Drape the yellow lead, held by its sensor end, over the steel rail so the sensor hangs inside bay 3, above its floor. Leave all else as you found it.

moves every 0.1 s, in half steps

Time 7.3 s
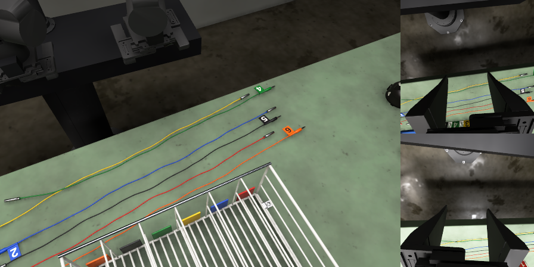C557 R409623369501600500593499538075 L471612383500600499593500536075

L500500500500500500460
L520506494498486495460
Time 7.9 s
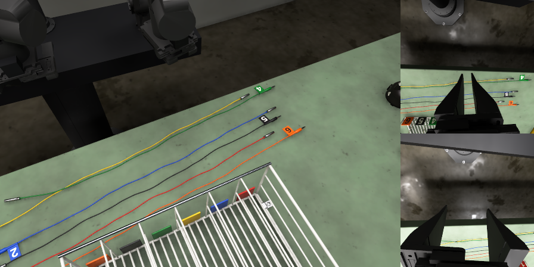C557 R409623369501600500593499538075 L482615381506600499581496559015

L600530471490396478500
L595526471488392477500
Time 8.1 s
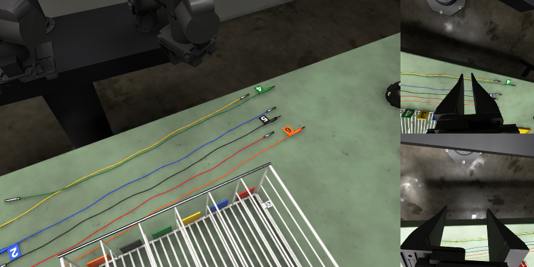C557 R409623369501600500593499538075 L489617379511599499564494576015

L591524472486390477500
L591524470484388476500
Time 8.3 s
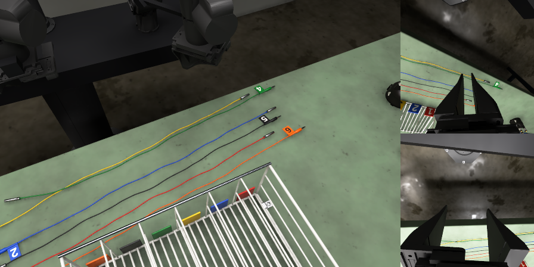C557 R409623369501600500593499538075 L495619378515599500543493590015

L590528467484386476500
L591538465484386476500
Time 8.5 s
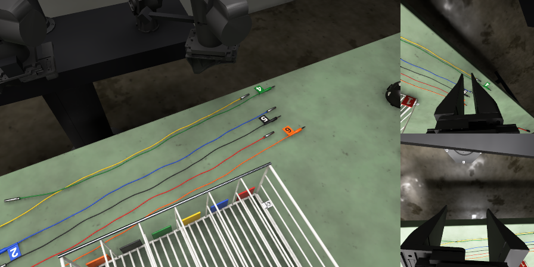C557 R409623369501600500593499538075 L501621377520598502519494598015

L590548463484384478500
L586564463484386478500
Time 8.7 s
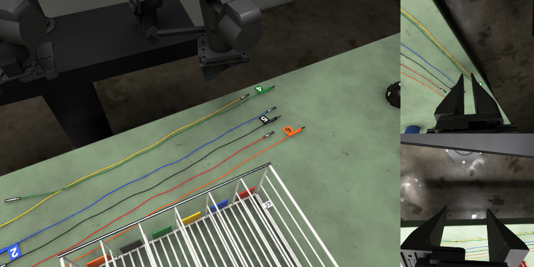C557 R409623369501600500593499538075 L507625375523597506493496600015

L579580462483386479500
L564588473486406483500
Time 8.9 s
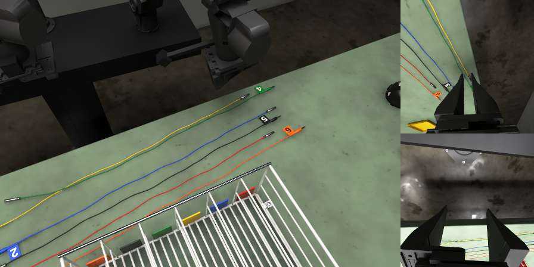C557 R409623369501600500593499538075 L512631373525596510468499595015

L546584485492432488500
L531564494
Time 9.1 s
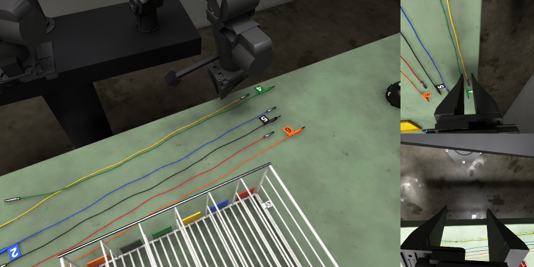C557 R409623369501600500593499538075 L515637373524596513453500588015

hold
hold
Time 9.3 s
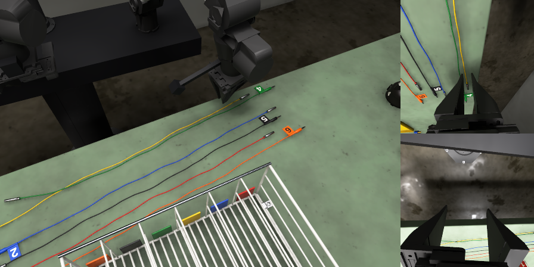C557 R409623369501600500593499538075 L516640373525596514448501586015

hold
L509506495
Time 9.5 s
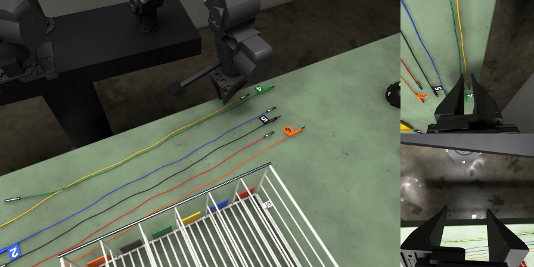C557 R409623369501600500593499538075 L516640373525596513448502585015

L514518497498496495500
L522530501497494492500
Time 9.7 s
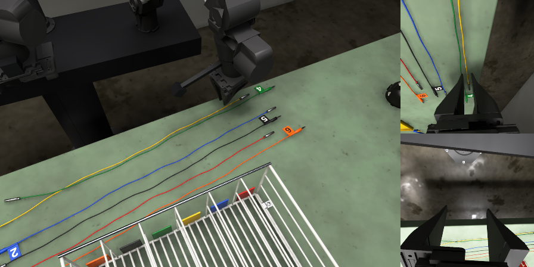C557 R409623369501600500593499538075 L516641373526596513447503585015

L522538501
L518540499
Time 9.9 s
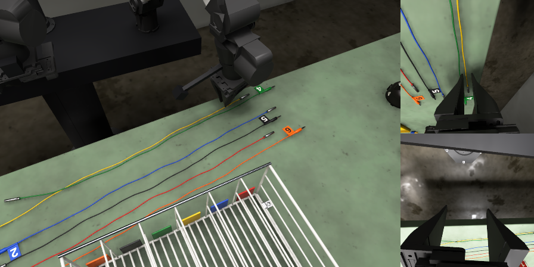C557 R409623369501600500593499538075 L517644374526596513446503584015

L512536497
L508530497498498495500
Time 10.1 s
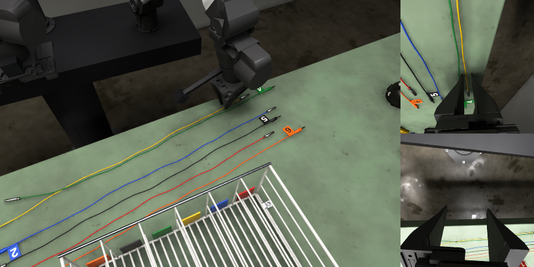C557 R409623369501600500593499538075 L518647374527595513446504584015

hold
hold
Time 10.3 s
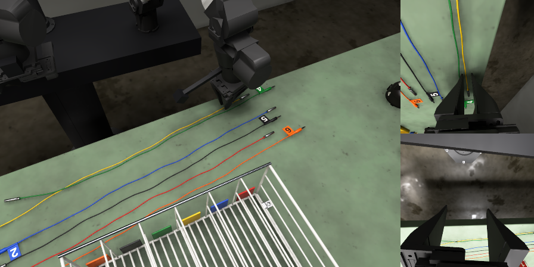C557 R409623369501600500593499538075 L518647374527595513446504584015

L508516497500498496485
hold
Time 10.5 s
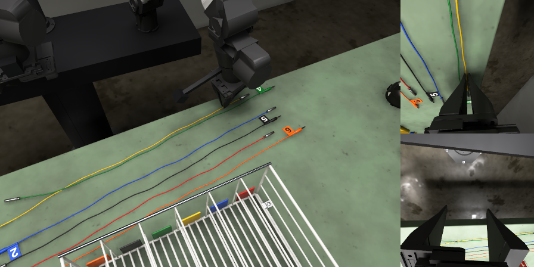C557 R409623369501600500593499538075 L518647374527595513447504584000

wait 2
L508500497500500496500
L505476498501506494500
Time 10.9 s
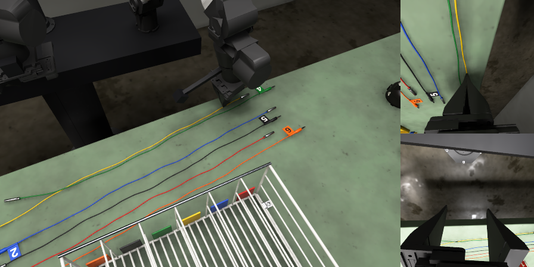C557 R409623369501600500593499538075 L517647374527595513447504584000

L502450494500520489500
L499430487498538484500
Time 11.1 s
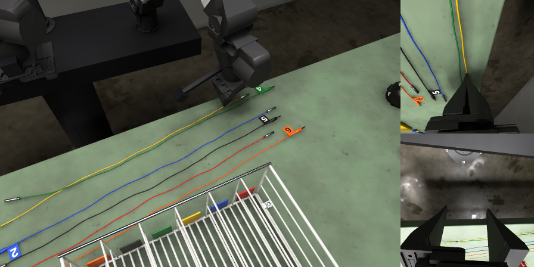C557 R409623369501600500593499538075 L518644373530595511449506586000

L494418480498554480500
L486418477498562480500
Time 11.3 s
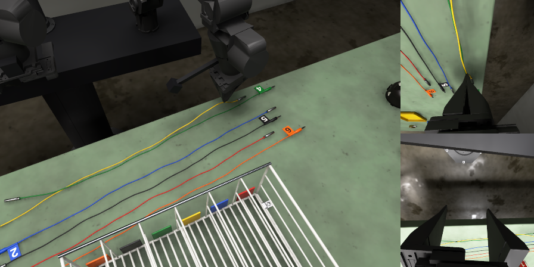C557 R409623369501600500593499538075 L517637371535593505460510591000

L490430478499554482500
L496452483499540487500
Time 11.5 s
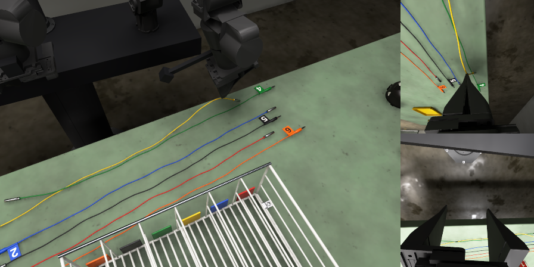C557 R409623369501600500593499538075 L515632369539592499473512596000

hold
hold
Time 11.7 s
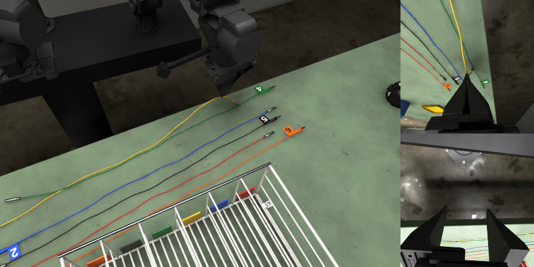C557 R409623369501600500593499538075 L515631369540591497479512597000

hold
hold
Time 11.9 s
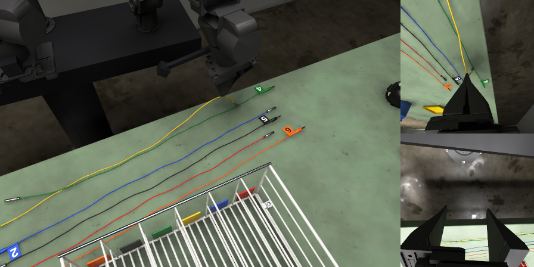C557 R409623369501600500593499538075 L515631369540591497480512597000

L505494498500502496500
hold
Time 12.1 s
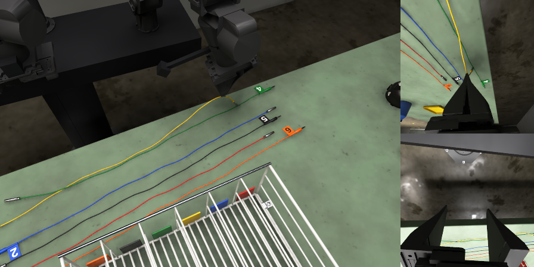C557 R409623369501600500593499538075 L515631369541591497480511597000

hold
hold
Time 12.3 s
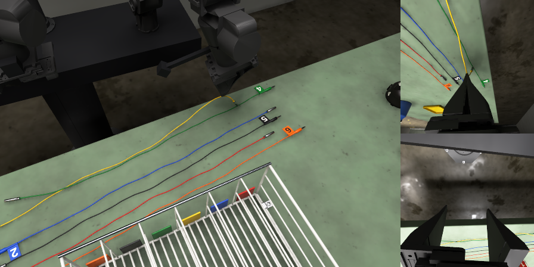C557 R409623369501600500593499538075 L515631369541591498480511597000

hold
L496470485499512493500
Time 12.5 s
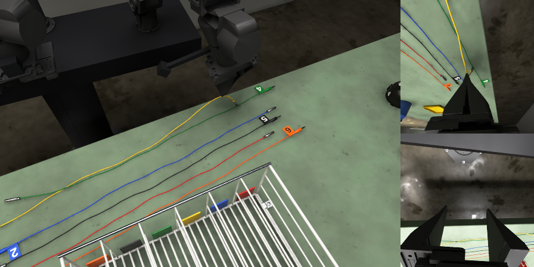C557 R409623369501600500593499538075 L515631369541591498480511597000

L486446472498526488500
L476418450496544483500
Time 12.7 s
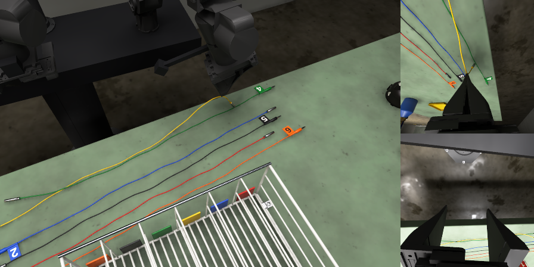C557 R409623369501600500593499538075 L514626365543590493486514598000

L469404436494562478500
L462404427494574473500
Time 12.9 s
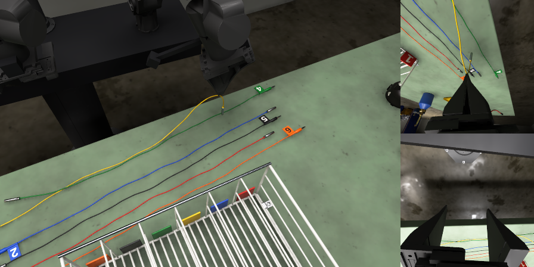C557 R409623369501600500593499538075 L511619360546587485500517599000

L454408419493582471500
L450416415491586470500
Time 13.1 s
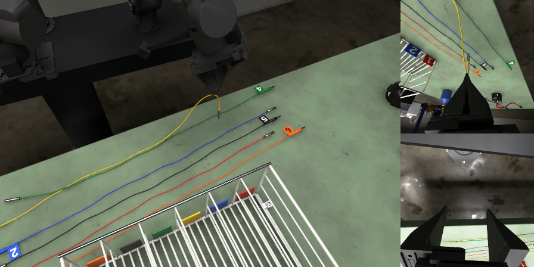C557 R409623369501600500593499538075 L508613354548584474520518596000

L449424412491588470500
L448434414493590471500
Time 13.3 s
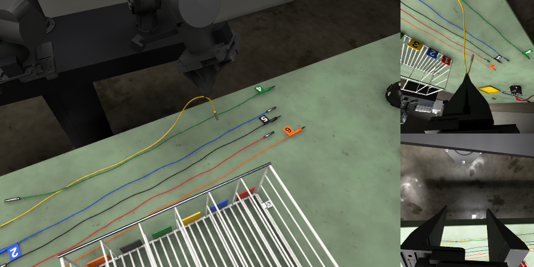C557 R409623369501600500593499538075 L503608348547580463540518590000

L448442414496590470500
L447444416497590471500
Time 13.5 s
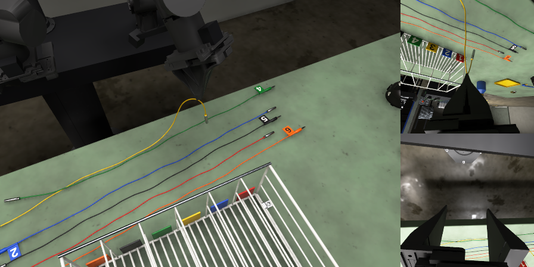C557 R409623369501600500593499538075 L499603342543577452559516579000

L446448418500590470500
L443448421502588470500
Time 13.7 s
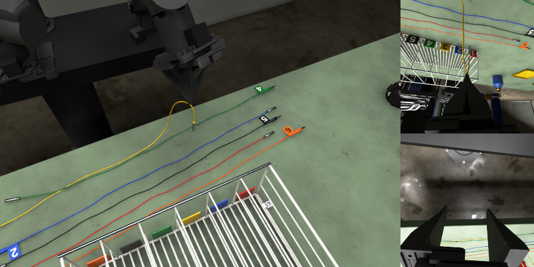C557 R409623369501600500593499538075 L495599336538574444574512566000

L442450423505584469500
L445452426504574471500
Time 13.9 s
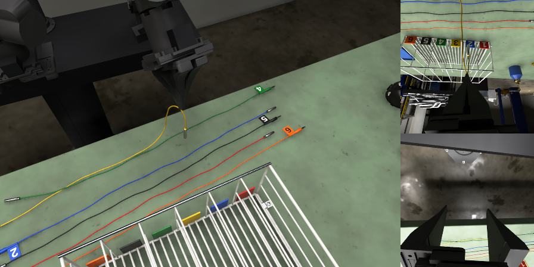C557 R409623369501600500593499538075 L491594330532570436586507551000

L451460437502560475500
L466476463
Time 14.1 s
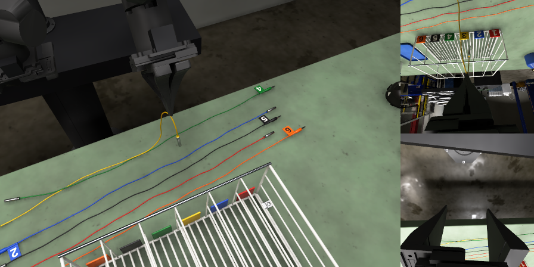C557 R409623369501600500593499538075 L488591324527568431593502538000

L480492485505524489500
L490502498507514494500
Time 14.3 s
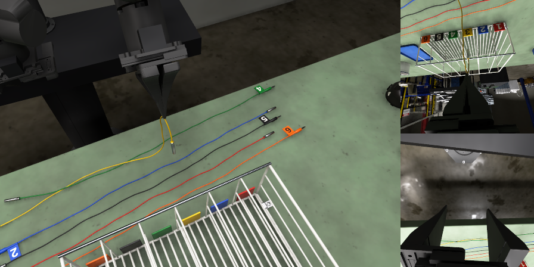C557 R409623369501600500593499538075 L486589323525567430594499533000

hold
hold
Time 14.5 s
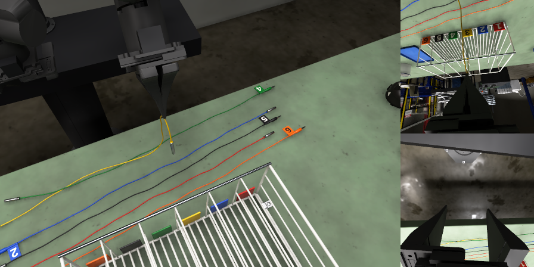C557 R409623369501600500593499538075 L486590323524568430595498532000

hold
hold
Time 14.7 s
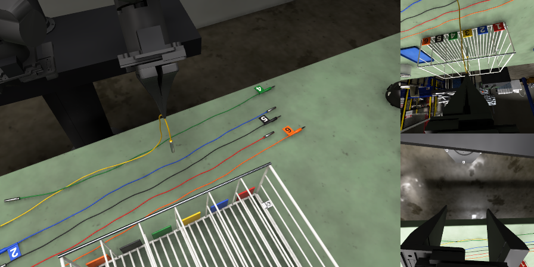C557 R409623369501600500593499538075 L486590323524568431595498531000

hold
hold
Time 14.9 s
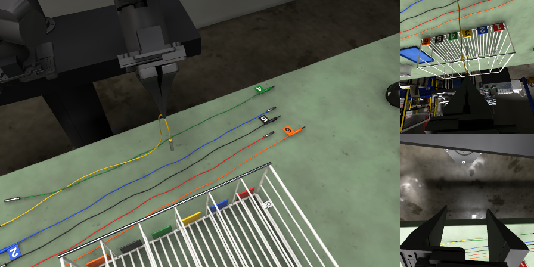C557 R409623369501600500593499538075 L486590323524568431595498531000

hold
hold
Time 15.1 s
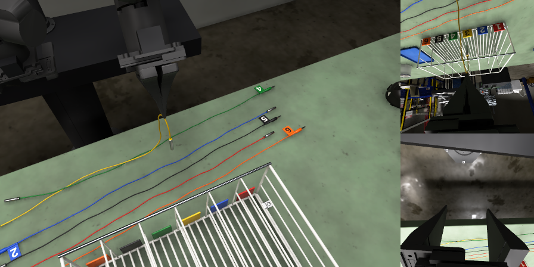C557 R409623369501600500593499538075 L486590323524568431595498531000

hold
hold
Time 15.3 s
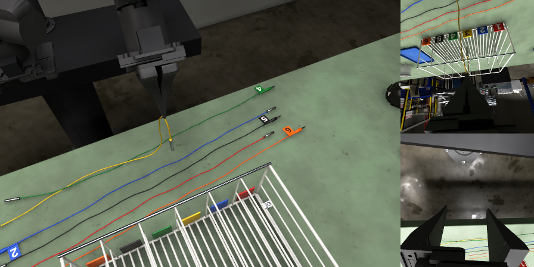C557 R409623369501600500593499538075 L486590323524568431595498531000

L503506493
L508504482504502502500
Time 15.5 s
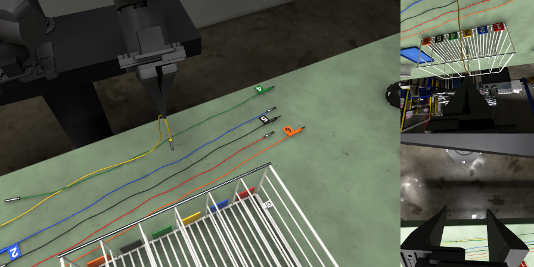C557 R409623369501600500593499538075 L486590323524568431595498531000

L517498461502502501500
L525490443497504501500
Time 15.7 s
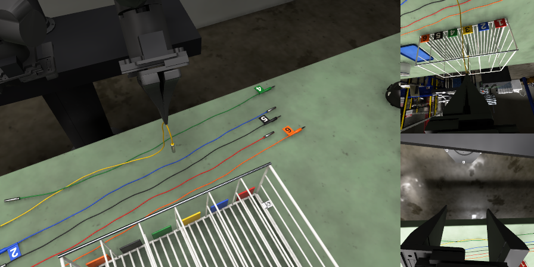C557 R409623369501600500593499538075 L487589320524567430595498531000

L533480423490504498500
L538476407481504494500
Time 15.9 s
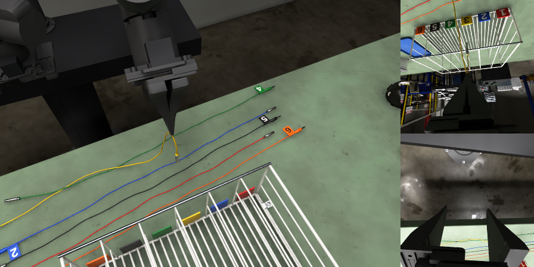C557 R409623369501600500593499538075 L491586312525564427595499531000

L540488406479504493500
L541510415481502494500
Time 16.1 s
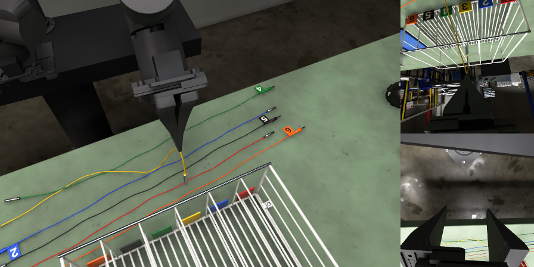C557 R409623369501600500593499538075 L494585305526559424595499531000

L534538426485502494500
L527554433
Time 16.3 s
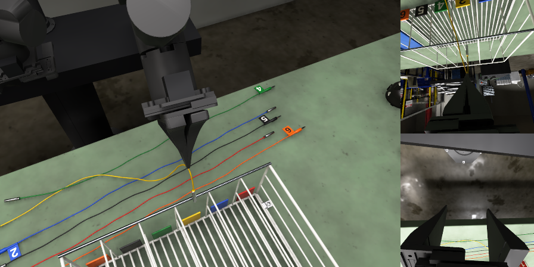C557 R409623369501600500593499538075 L497590301526558423595499532000

L519554447
L513560464493504497500
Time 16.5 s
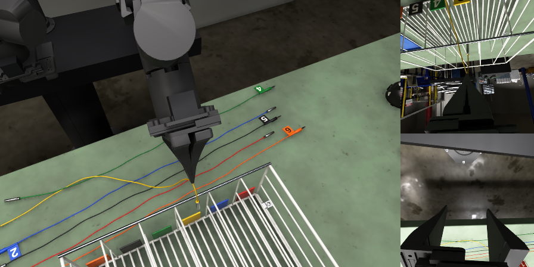C557 R409623369501600500593499538075 L498595298527558423595499532000

L510558482
L508546492493502497500
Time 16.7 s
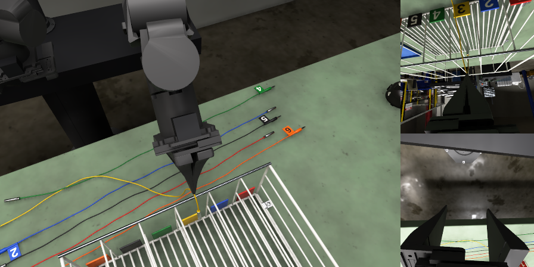C557 R409623369501600500593499538075 L498603298526560424595498531000

L505530493493502497500
L502518490
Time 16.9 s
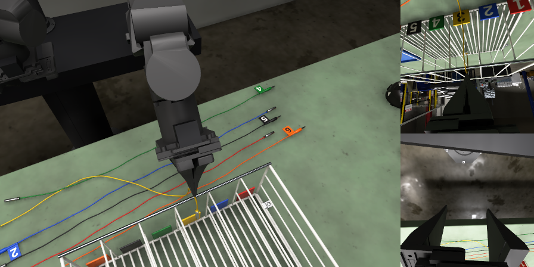C557 R409623369501600500593499538075 L498606298526560424595498531000

L501504487
L502494490
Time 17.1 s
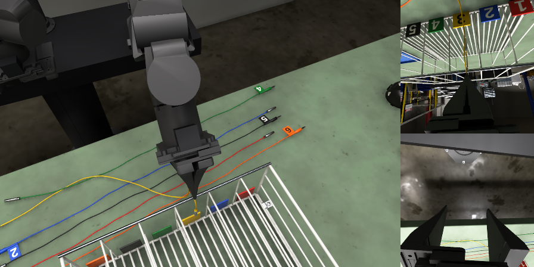C557 R409623369501600500593499538075 L498608298526559424595498531000

hold
hold
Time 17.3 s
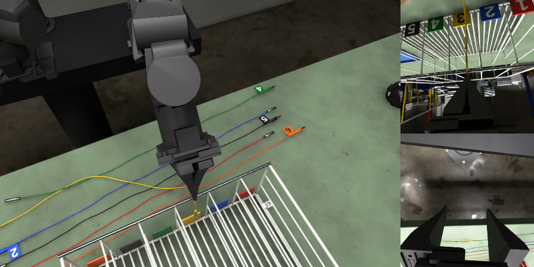C557 R409623369501600500593499538075 L499608298526559423595498531000

L501488494496502498500
hold
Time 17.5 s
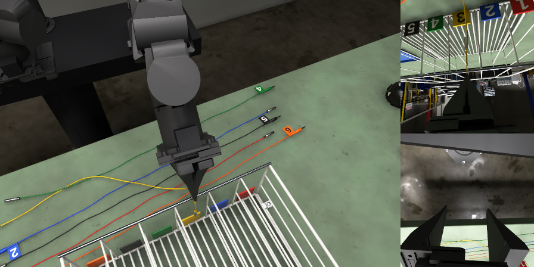C557 R409623369501600500593499538075 L499608297526558423595498531000

hold
hold
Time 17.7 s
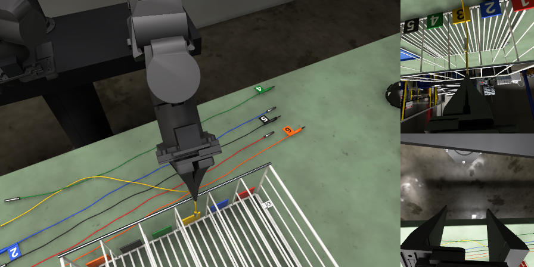C557 R409623369501600500593499538075 L499607297526558423595498531000

hold
hold
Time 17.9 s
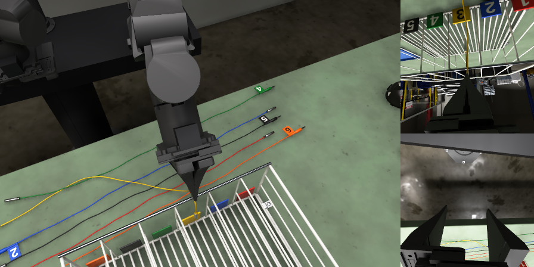C557 R409623369501600500593499538075 L499607297526558423595498531000

L498502506502502501530
L497504512506502501500
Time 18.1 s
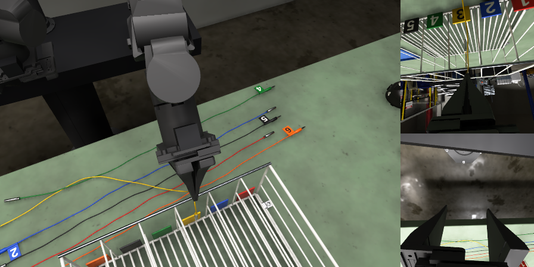C557 R409623369501600500593499538075 L499607297526558423595498531012

L494492524508500501500
L490476537512500503500
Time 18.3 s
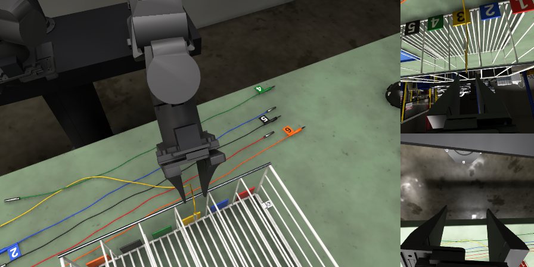C557 R409623369501600500593499538075 L498607298526559424595498531030

L481462564514498504500
L473456593515494505500
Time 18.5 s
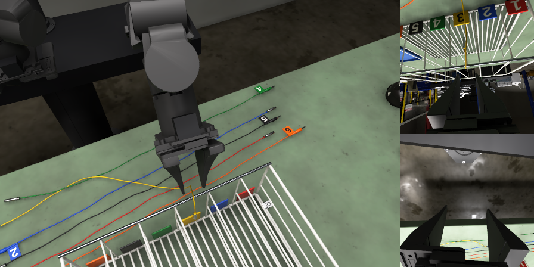C557 R409623369501600500593499538075 L497603301526560424595498531030

L463464617517494505500
L458476628519494506500
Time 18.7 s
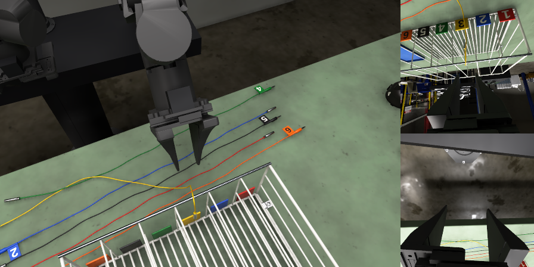C557 R409623369501600500593499538075 L494600310526563427595498532030

L460484618515494506500
L468490599511494505500
